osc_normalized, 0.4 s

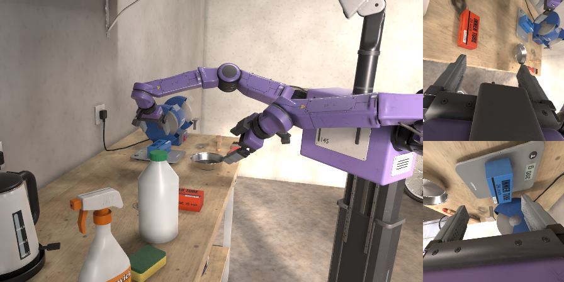R 468 -660 155, -44 -37 -82, 64 -77 0, 94. L 489 -105 241, 9 -80 -59, -61 -51 61, 94. Camera 1122 706 547, -55 -79 -28, -83 56 4

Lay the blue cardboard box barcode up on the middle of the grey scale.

done
